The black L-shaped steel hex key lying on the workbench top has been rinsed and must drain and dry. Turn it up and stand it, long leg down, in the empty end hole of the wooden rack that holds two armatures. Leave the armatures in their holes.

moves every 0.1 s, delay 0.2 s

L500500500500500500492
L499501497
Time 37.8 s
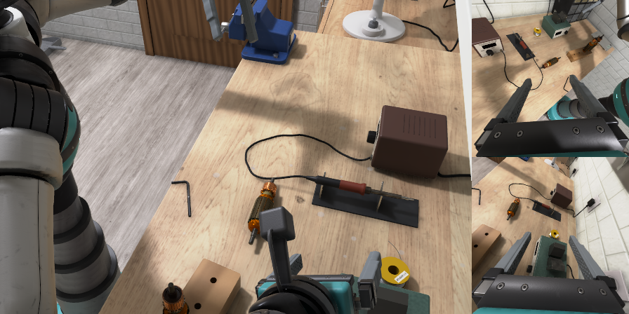C544 R531614326539557573591465478080e450614290 L503607444522565427426463444080e433604500

L497503493502500499488
L492508486504502498500
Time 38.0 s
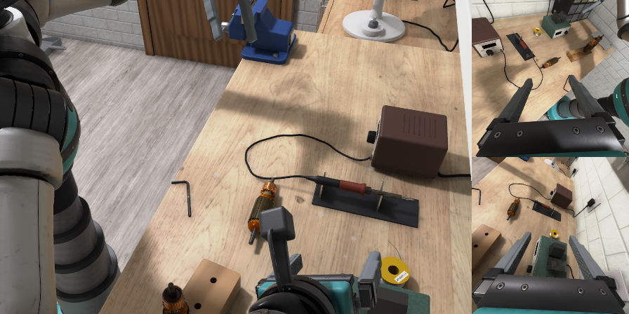C544 R531614326539557573591465478080e450614290 L503608443522565427426463444072e433605500

L486513477506505497491
L482520471507507495500
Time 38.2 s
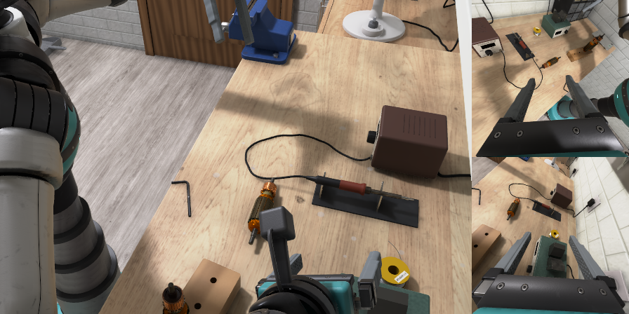C544 R531614326539557573591465478080e450614290 L501609441522566429425466444064e433605500

L479526469507509494491
L478532469506511494500
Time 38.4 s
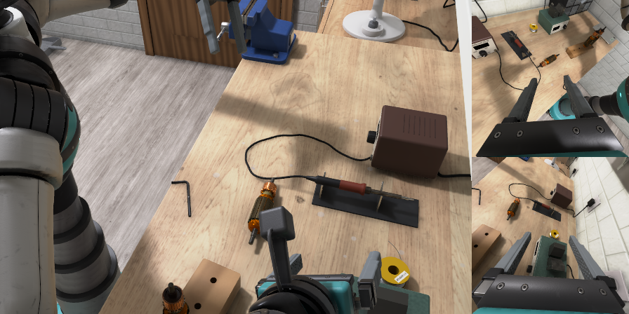C544 R531614326539557573591465478080e450614290 L497613434521569431421471446055e432607500

L478535471506512495492
L479536472505512495500
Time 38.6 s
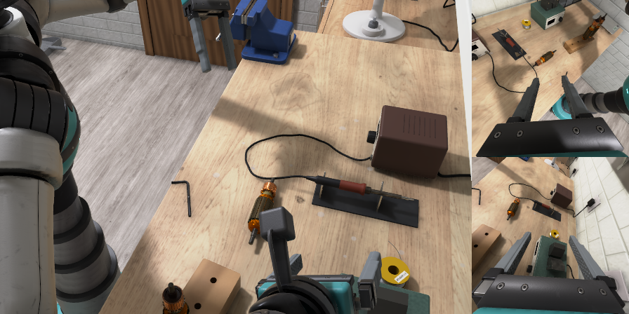C544 R531614326539557573591465478080e450614290 L493620428519572433416477451046e431610500

L481538474504511495492
L482540476503512495500
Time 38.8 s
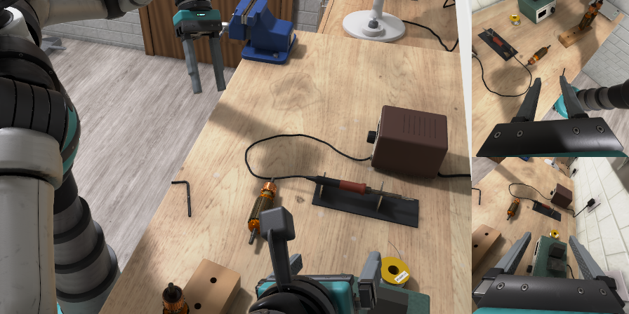C544 R531614326539557573591465478080e450614290 L488628422516574434411482458038e431614498

L484541477503512494500
L486543478504512494500
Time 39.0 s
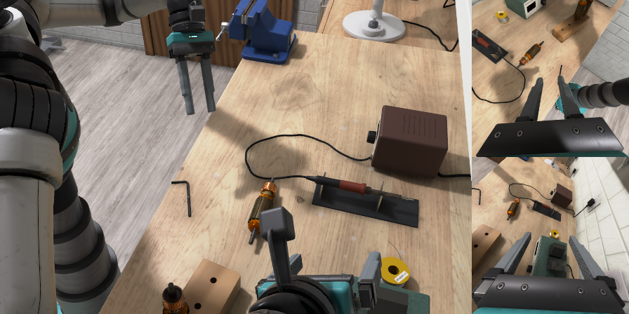C544 R531614326539557573591465478080e450614290 L484636417513575435407487466031e430618497

L488544479504512494500
L491542482504511495500
